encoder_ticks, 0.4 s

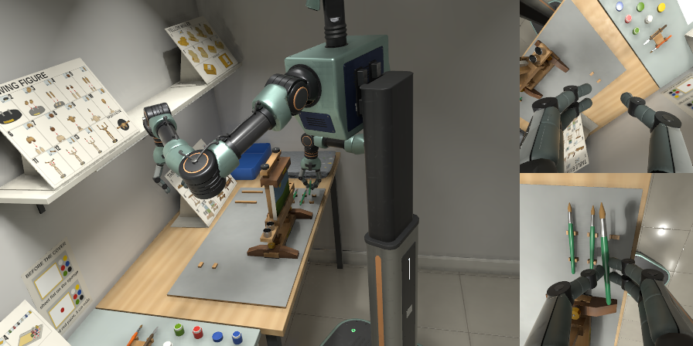R joints -10 1 99 2 -81 149, 396 -238 93, 14 2 -99, -84 -52 -13, 4, tips 0 -11 145, 12 10 146, -12 10 146. L joints 9 67 116 73 -108 -86, 409 435 416, 0 0 -100, 35 94 0, 41, tips 0 29 145, 12 -29 147, -12 -28 146. Torso joints 931. Base. Camera -661 1116 992, 64 -64 -42, -74 -65 -15
1939,2060,3173,2073,1125,3739,4,0,-11,145,12,10,146,-12,10,146,2153,2813,3364,2876,820,1074,41,0,29,145,12,-29,147,-12,-28,146,931,0,0,2048

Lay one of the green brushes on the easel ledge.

1841,2065,3278,2135,1252,3586,0,0,10,133,12,-7,139,-12,-6,139,2153,2813,3363,2876,820,1074,41,0,29,145,12,-29,147,-12,-28,146,931,0,0,2048
